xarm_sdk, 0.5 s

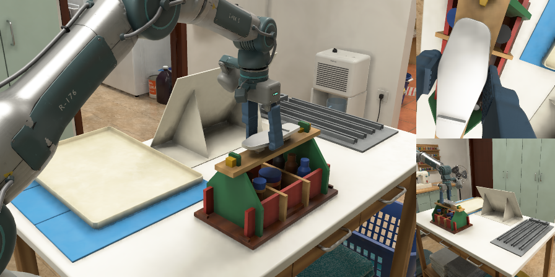R 728 157 1048, 2 -1 -100, -5 100 -2, 57. Base. Camera -40 -544 1513, 61 68 -41, 75 -67 -1
arm.set_servo_cartesian([727.5, 156.7, 1047.7, -179.1, 1.2, -176.9])
arm.set_gripper_position(535)
base.move(0.0, 0.0, 0.0)

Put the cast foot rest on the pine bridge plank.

arm.set_servo_cartesian([729.7, 157.1, 1043.6, -179.0, 1.4, -176.9])
arm.set_gripper_position(442)
base.move(0.0, 0.1, 0.0)
